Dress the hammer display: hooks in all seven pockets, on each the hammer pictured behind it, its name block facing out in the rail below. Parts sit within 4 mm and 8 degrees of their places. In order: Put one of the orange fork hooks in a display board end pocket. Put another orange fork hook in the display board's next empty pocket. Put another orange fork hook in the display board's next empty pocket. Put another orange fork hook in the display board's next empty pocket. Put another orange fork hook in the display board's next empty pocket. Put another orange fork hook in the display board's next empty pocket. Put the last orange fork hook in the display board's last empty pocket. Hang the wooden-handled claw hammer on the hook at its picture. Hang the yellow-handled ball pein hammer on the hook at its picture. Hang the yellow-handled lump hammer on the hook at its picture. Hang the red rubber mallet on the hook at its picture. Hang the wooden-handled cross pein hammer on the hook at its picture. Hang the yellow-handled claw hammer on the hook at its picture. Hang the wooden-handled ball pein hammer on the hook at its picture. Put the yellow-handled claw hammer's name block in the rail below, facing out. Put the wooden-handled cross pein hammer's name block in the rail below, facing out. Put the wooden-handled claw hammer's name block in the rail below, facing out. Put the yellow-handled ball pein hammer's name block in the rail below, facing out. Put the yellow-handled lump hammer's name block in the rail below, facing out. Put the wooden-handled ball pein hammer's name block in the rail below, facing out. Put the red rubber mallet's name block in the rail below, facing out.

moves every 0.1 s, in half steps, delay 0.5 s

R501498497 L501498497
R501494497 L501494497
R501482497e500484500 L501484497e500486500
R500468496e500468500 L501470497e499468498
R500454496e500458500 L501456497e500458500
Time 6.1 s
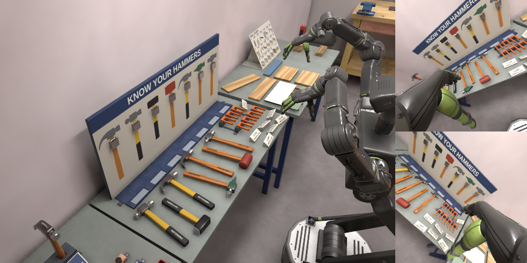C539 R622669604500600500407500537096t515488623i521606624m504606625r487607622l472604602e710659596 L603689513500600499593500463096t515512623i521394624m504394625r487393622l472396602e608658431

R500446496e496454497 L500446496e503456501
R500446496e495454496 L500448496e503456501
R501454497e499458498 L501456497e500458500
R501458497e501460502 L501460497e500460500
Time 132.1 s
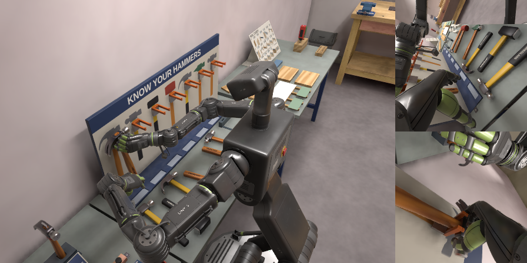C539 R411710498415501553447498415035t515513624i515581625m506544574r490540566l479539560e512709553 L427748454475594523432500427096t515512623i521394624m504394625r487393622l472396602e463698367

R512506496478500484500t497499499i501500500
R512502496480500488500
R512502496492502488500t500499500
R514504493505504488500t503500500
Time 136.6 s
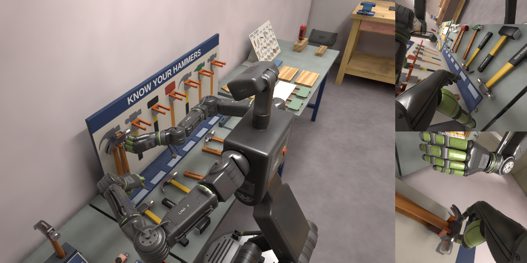C539 R422707491417510554446501416017t515525624i516569625m506544575r490540566l479539560e511705552 L427747454475594523432500427096t515512623i521394624m504394625r487393622l472396602e463699367

hold
hold
hold
hold
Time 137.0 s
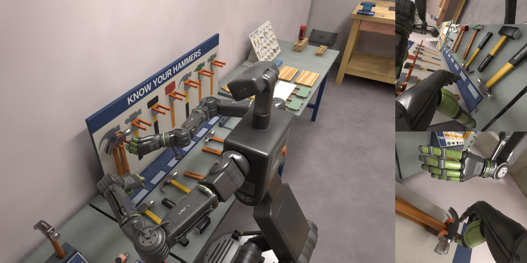C539 R425707489417510554445501416017t515525624i516569625m506544575r490540566l479539560e511706551 L427747454475594523432500427096t515512623i521394624m504394625r487393622l472396602e463699367

hold
Lr500502500
Li501500500m501500500r500520501l501508504
Li502500500r501552487l503537506
Li502500500m502500500r502562457l507561486
Lr502541447l506553460
Ll504526456
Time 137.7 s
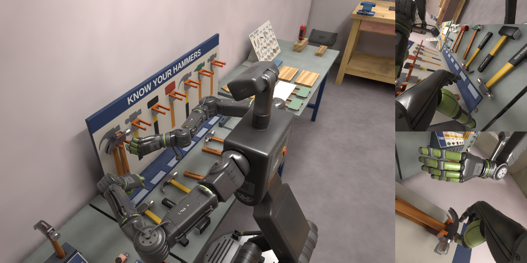C539 R425707489417510554445501416017t515525624i516569625m506544575r490540566l479539560e510705551 L427747454475594523432500427096t515512623i521394624m504394625r487394622l472396602e463699367

Lr501501488l500503474
Lr500500498l500500492
R506498503 L504500503t500495501i501507501m500506500r500500497l501499495
R519498510496500493500 L508514507495500496500t500488501i500515501m500512500
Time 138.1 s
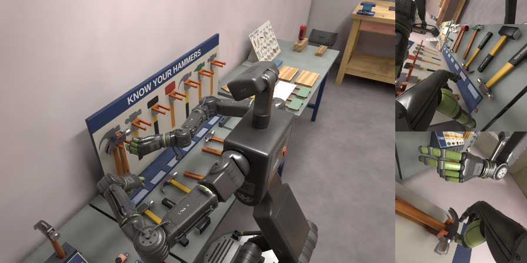C539 R425707489417510554445501416017t515525624i516569625m506544575r490540566l479539560e510705551 L427747454475594523432500427096t515512623i523394624m506394625r489460582l478458589e463699367

R534498523489500483500 L515532515492500488500t500487501i500514501m500512500
R554494539481500472500 L521552523487498484500t500487500i500511500m500512500l500500499
R571494551476500463500 L528568528484498481500t500488500i500511500m500512500
R590492561472500458500 L532578531483498480500t500487500i500511500m500512500
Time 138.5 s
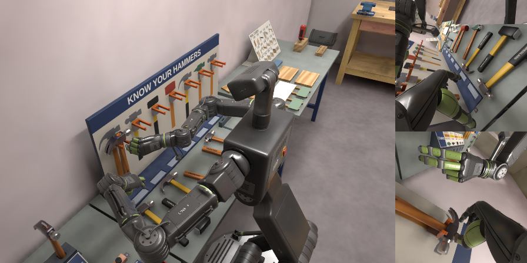C539 R426707489417510554445501416017t515525624i516569625m506544575r490540566l479539560e510705552 L427748454475594523432500427096t515511623i523397625m506395625r490460569l479462562e463699367

R601492569470502455500 L533584533484498477500t500487500i500511500m500512500
R606496574472502454500e572478578 L527582526485498481500t500489500i500510500m500512500
R605502576472500456500 L518574518488498486500t500492500i500506500m500505500
R602508580473500457500 L509558509t500498500i500504500m500505500
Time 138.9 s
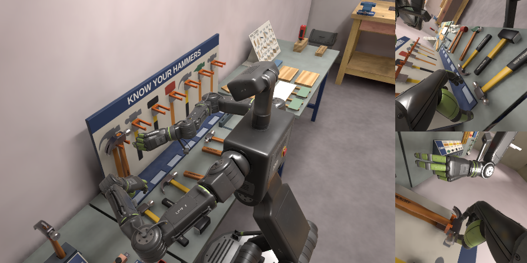C539 R436708496421533552446501416017t515525624i516569625m506544575r490540566l479539560e516703561 L431759458486598515433501426066t515494624i523414626m506412625r490460566l479461560e459705373

R599516582475500461500 L505544502499500498500t500502500i500501500m500501500
R595518584478500466500 L502524499t500497499i500503499m500504499r500499499l500500499
R593524587481500467500 L502514499t500498500i500500499m500501500r500499500l501500500
R590532591483502471500 L501506502t500495499i500502499m500502499r500500499
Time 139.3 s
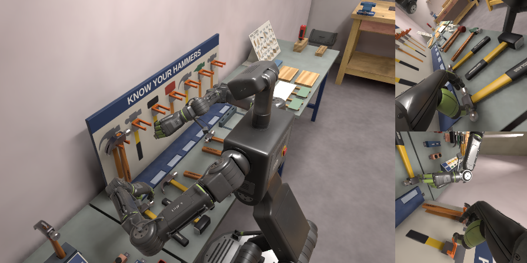C539 R458708511437566541446501416017t515525624i516569625m506544575r490540566l479539560e531699577 L437776463500600504434503425039t515480624i523427626m506426625r490460566l479461560e456714383

R585536591485502476500 L501502502t500492499i500504500m500504499r500500497l500500498
R584540592487500480500 Lt500501500i500499500m500499500r500500501l499500500
R581544591489500483500 Lt500503501i500497501m500498501r500500501l500500501
R578548590491500487500
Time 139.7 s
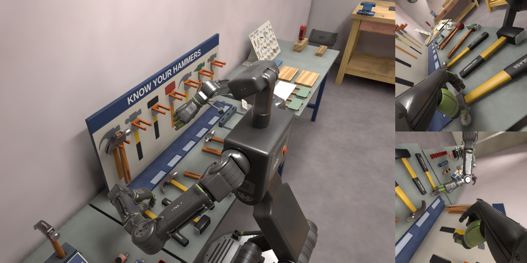C539 R480714529457586528446501416017t515525624i516569625m506544575r490540566l479539560e556699589 L437784463501600503434503425034t515478624i523430625m506429625r490460566l479461559e456718385

R576548589494500489500
R576550589496500493500
R574552590
R574554590
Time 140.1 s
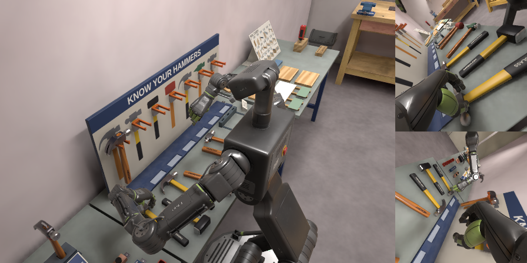C539 R498723548471594519446500416017t515525624i516569625m506544575r490540566l479539560e587699592 L437784463501600503434503425032t515477624i523429625m506429625r490460566l478461559e456718385

R572554587504500503500
R565548577505500504500
R556538565505500506500e534472478
R543526548505498506500
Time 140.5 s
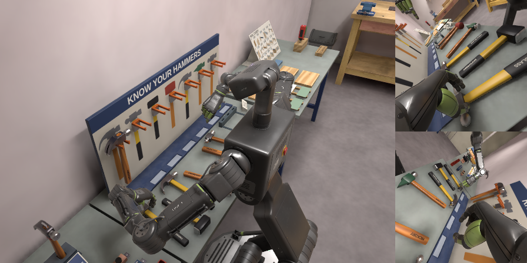C539 R515734568476596515446499416017t515525624i516569625m506544575r490540566l479539560e611691586 L437784463501600503434503425035t515478624i523428626m506428625r490460566l479461560e456718385

R531518534505498504500
R517508516503500501500
hold
hold
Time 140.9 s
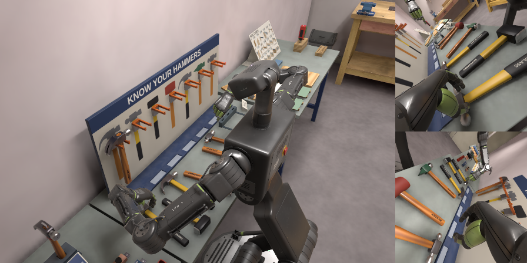C539 R528745585473595517446499416017t515525624i516569625m506544575r490540566l479539560e622682580 L437784464501600503434503425035t515478624i523428626m506428625r490460566l479461560e456718385

hold
hold
hold
R499500494 L503498496
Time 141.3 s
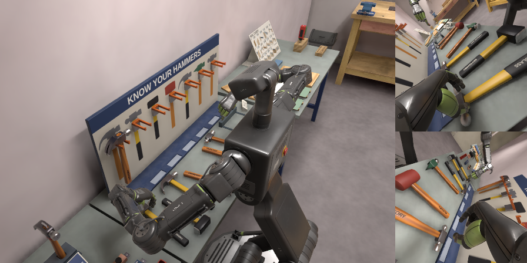C539 R532747590471594519446500416017t515525624i516569625m506544575r490540566l479539560e624680579 L437784464501600503434503425035t515478624i523428626m506428625r490460566l479461560e456718385

L503496496
R500498496
hold
hold
L505512497
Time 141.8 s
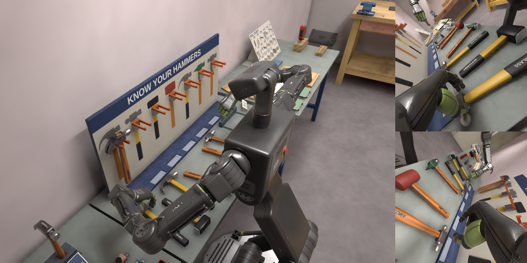C539 R532748589471594519446500416017t515525624i516569625m506544575r490540566l479539560e623680579 L437784463501600503434503425035t515478624i523428626m506428625r490460566l479461560e456718385

L508524498499502498500
L508532498
L504532498
L502530499
L502526499
